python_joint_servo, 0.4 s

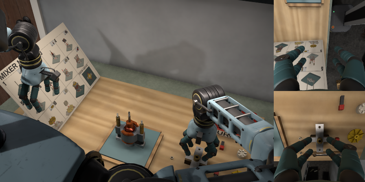R joints 94 68 -107 108 -93 77 -47, 447 -316 91, 0 0 -100, -6 -100 0, 36, tips 18 -26 131, 19 26 131, -19 26 131, -19 -26 131. L joints 103 59 -94 124 -81 92 -119, 391 193 215, 1 0 -100, -100 6 -1, 74, tips 18 45 131, 19 -45 131, -19 -45 131, -19 45 131. Torso joints 754. Base. Camera -116 -324 780, 72 27 -64, 34 -94 -1
right.servo_j([1.639, 1.194, -1.866, 1.877, -1.622, 1.339, -0.822])
right.gripper.move(0.036)
right.move_thumb(0.018, -0.026, 0.131)
right.move_index(0.019, 0.026, 0.131)
right.move_middle(-0.019, 0.026, 0.131)
right.move_ring(-0.019, -0.026, 0.131)
left.servo_j([1.799, 1.029, -1.637, 2.158, -1.406, 1.607, -2.070])
left.gripper.move(0.074)
left.move_thumb(0.018, 0.045, 0.131)
left.move_index(0.019, -0.045, 0.131)
left.move_middle(-0.019, -0.045, 0.131)
left.move_ring(-0.019, 0.045, 0.131)
torso.move(0.754)
base.move(0.000, 0.000, 0.000)

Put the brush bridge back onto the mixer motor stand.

right.servo_j([1.586, 1.174, -1.886, 1.849, -1.654, 1.277, -0.822])
left.gripper.move(0.075)
left.move_thumb(0.018, 0.046, 0.131)
